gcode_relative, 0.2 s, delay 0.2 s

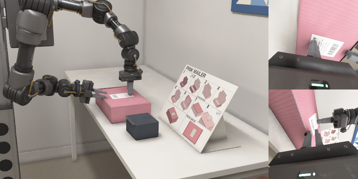R 386 -8 881, 96 -1 -26, 26 0 96, 13. L 528 -14 877, 0 1 -100, -100 -4 0, 0. Base. Camera -32 -1623 1412, 33 90 -29, 94 -34 1

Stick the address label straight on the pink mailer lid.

T1 G91 G1 X0.0 Y0.0 Z0.0 A0.0 B0.0 C0.0 S14.2
T2 G91 G1 X-8.2 Y-2.5 Z-0.6
